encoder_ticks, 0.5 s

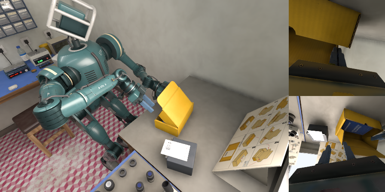R joints 106 35 -100 121 60 -74 66, 492 -73 190, 65 10 -76, -37 91 -20, 39. L joints 17 29 -39 118 -22 -56 57, 547 149 92, 97 -4 -23, 4 100 -4, 2. Torso joints 309. Base. Camera 784 -533 729, -44 62 -65, 87 48 -12
3253,2441,905,3420,2726,1202,2802,39,2244,2376,1609,3388,1795,1407,2697,2,309,0,0,2048

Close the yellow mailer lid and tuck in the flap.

3300,2415,943,3255,2982,1255,2392,49,2246,2374,1609,3389,1792,1403,2695,0,307,0,0,2048
